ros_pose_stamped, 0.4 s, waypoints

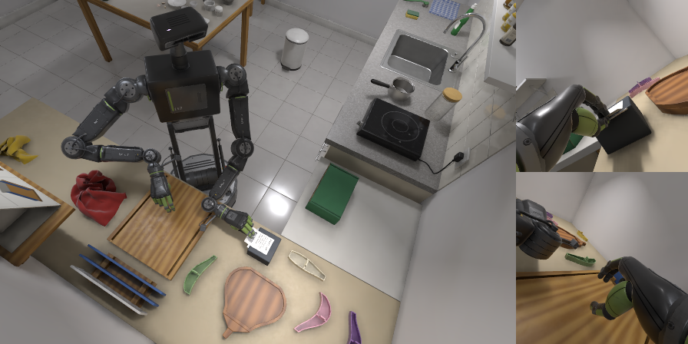R 449 -163 127, 46 11 -88, 89 -3 46, 48, tips 14 15 124, 24 78 125, 6 78 125, -10 40 66, -21 39 60. L 658 141 88, 54 55 -64, -45 -45 -77, 0, tips 16 -41 123, 23 -52 125, 8 -53 126, -10 -40 62, -21 -40 56. Base. Camera 976 -26 1240, -46 22 -86, 28 95 9
right_pose: {position: {x: 0.4491, y: -0.1630, z: 0.1271}, orientation: {x: 0.687, y: 0.685, z: 0.206, w: 0.125}}
right_gripper: {position: 0.0481}
right_thumb: {thumb_x: 0.0145, thumb_y: 0.0151, thumb_z: 0.1239}
right_index: {index_x: 0.0236, index_y: 0.0781, index_z: 0.1250}
right_middle: {middle_x: 0.0063, middle_y: 0.0783, middle_z: 0.1249}
right_ring: {ring_x: -0.0097, ring_y: 0.0404, ring_z: 0.0659}
right_little: {little_x: -0.0214, little_y: 0.0387, little_z: 0.0599}
left_pose: {position: {x: 0.6577, y: 0.1414, z: 0.0883}, orientation: {x: -0.836, y: 0.346, z: -0.159, w: 0.395}}
left_gripper: {position: 0.0000}
left_thumb: {thumb_x: 0.0160, thumb_y: -0.0406, thumb_z: 0.1232}
left_index: {index_x: 0.0226, index_y: -0.0523, index_z: 0.1246}
left_middle: {middle_x: 0.0081, middle_y: -0.0528, middle_z: 0.1256}
left_ring: {ring_x: -0.0097, ring_y: -0.0401, ring_z: 0.0617}
left_little: {little_x: -0.0209, little_y: -0.0399, little_z: 0.0558}
base: {forward: 0.0000, left: 0.0000, turn_left: 0.000}

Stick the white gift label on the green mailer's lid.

right_pose: {position: {x: 0.4489, y: -0.1634, z: 0.1272}, orientation: {x: 0.687, y: 0.686, z: 0.206, w: 0.126}}
right_thumb: {thumb_x: 0.0146, thumb_y: 0.0150, thumb_z: 0.1239}
right_index: {index_x: 0.0241, index_y: 0.0777, index_z: 0.1250}
right_middle: {middle_x: 0.0063, middle_y: 0.0779, middle_z: 0.1258}
right_little: {little_x: -0.0212, little_y: 0.0387, little_z: 0.0600}
left_pose: {position: {x: 0.6503, y: 0.1346, z: 0.1500}, orientation: {x: -0.837, y: 0.347, z: -0.158, w: 0.392}}
left_thumb: {thumb_x: 0.0171, thumb_y: -0.0554, thumb_z: 0.1169}
left_index: {index_x: 0.0210, index_y: -0.0443, index_z: 0.1212}
left_middle: {middle_x: 0.0048, middle_y: -0.0419, middle_z: 0.1198}
left_ring: {ring_x: -0.0096, ring_y: -0.0410, ring_z: 0.0571}
left_little: {little_x: -0.0208, little_y: -0.0400, little_z: 0.0530}
base: {forward: -0.0001, left: 0.0000, turn_left: 0.000}
